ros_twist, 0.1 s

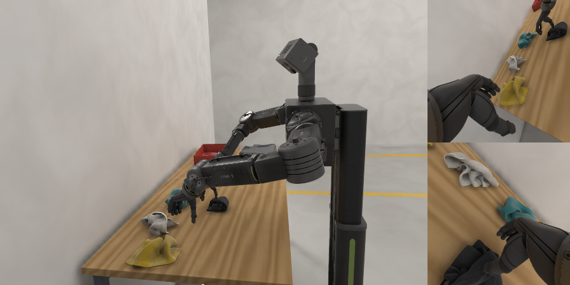R 504 -165 60, -13 0 -99, 99 0 -13, 57, tips 12 5 105, 17 74 106, 4 74 105, -11 75 102, -23 76 91. L 459 355 222, 7 -5 -100, -82 57 -8, 66, tips 12 0 104, 18 -78 105, 4 -79 105, -11 -79 102, -23 -80 90. Base. Camera 154 1256 676, 21 -95 -22, -98 -20 -6

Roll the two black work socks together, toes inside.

right_twist: {linear: {x: -0.035, y: 0.002, z: 0.056}, angular: {x: -0.03, y: -0.52, z: 0.00}}
right_gripper: {position: 0.064}
right_thumb: {thumb_x: 0.005, thumb_y: -0.010, thumb_z: 0.000}
right_index: {index_x: 0.000, index_y: 0.012, index_z: 0.000}
right_middle: {middle_x: 0.000, middle_y: 0.011, middle_z: 0.000}
right_ring: {ring_x: 0.000, ring_y: 0.014, ring_z: 0.000}
right_little: {little_x: 0.000, little_y: 0.000, little_z: 0.000}
left_twist: {linear: {x: 0.000, y: 0.000, z: 0.000}, angular: {x: 0.00, y: 0.00, z: 0.00}}
left_gripper: {position: 0.066}
left_thumb: {thumb_x: 0.000, thumb_y: 0.000, thumb_z: 0.000}
left_index: {index_x: 0.000, index_y: 0.000, index_z: 0.000}
left_middle: {middle_x: 0.000, middle_y: 0.000, middle_z: 0.000}
left_ring: {ring_x: 0.000, ring_y: 0.000, ring_z: 0.000}
left_little: {little_x: 0.000, little_y: 0.000, little_z: 0.000}
cmd_vel: {linear: {x: 0.000, y: 0.000}, angular: {z: 0.00}}
